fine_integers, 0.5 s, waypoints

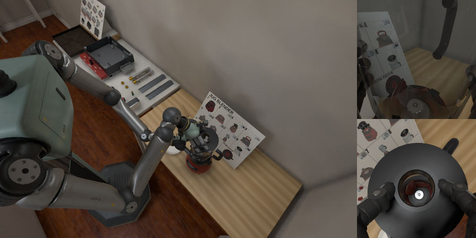R 667 -95 350, 63 -17 -76, -25 -97 1, 49, tips 0 -34 144, 23 78 145, 0 32 146, -23 78 145. L 666 -91 236, 91 -42 -1, -42 -91 -1, 120, tips 0 73 145, 23 -66 147, 0 -65 147, -23 -63 147. Base. Camera 453 -448 1131, 13 52 -84, 97 -23 0
66684,-9496,35005,28416,-3541,10485,4855,0,-3418,14431,2303,7768,14508,0,3207,14627,-2303,7809,14463,66616,-9061,23558,19915,-4533,19792,11965,0,7265,14491,2303,-6573,14701,0,-6470,14719,-2303,-6348,14719,0,0,0

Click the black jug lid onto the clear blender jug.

66612,-9322,36100,28407,-3565,10587,3394,0,-739,13561,2303,7830,14477,0,-980,12846,-2303,7770,14480,66567,-8983,22857,19989,-4545,19736,10464,0,4564,15091,2303,-4421,14986,0,-4544,15042,-2303,-4388,14994,7,-4,3
